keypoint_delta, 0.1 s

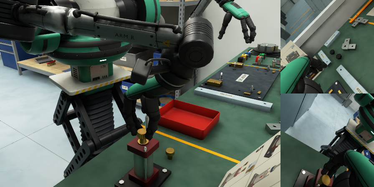R -1 268 420, 0 100 0, -71 0 71, 17, tips 14 31 124, 24 62 125, 6 64 125, -10 43 56, -22 42 51. L 363 177 934, 1 100 0, -66 1 75, 96, tips 15 12 123, 21 -106 124, 4 -106 125, -12 -107 122, -28 -104 102. Base. Camera 435, -1 40 92, 100 2 0

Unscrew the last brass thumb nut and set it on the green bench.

R493499491480500505520500496t501511497i499495498m500494498r500500500l500500500 L500500500 B500500500
